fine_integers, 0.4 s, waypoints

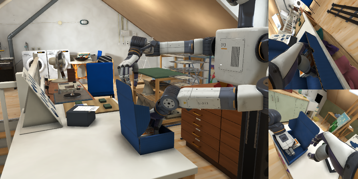R 623 -63 1067, 1 25 -97, 86 48 13, 34, tips 15 22 125, 24 71 126, 6 70 125, -10 40 66, -21 39 59. L 596 66 863, 27 -4 -96, 0 100 -4, 96, tips 14 13 122, 24 -106 124, 6 -106 125, -10 -40 66, -22 -39 59. Base. Camera 973 883 1264, -35 -91 -22, -93 36 -3
62257,-6337,106710,-15017,-26045,-3323,3375,1493,2183,12479,2376,7084,12555,635,7031,12535,-983,4015,6633,-2100,3914,5935,59616,6557,86334,-129,28714,-552,9600,1369,1299,12155,2366,-10587,12398,612,-10622,12520,-982,-4015,6610,-2154,-3922,5950,0,0,0

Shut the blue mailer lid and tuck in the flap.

65312,-2059,112875,-18564,-21371,-3759,2348,1549,2513,12481,2377,6864,12564,637,6824,12538,-972,4023,6615,-2123,3916,5909,59571,6913,84685,-99,28840,-15,8889,1891,799,12253,2432,-9165,12802,636,-10699,12505,-989,-4016,6689,-2154,-3959,5961,8,-40,0
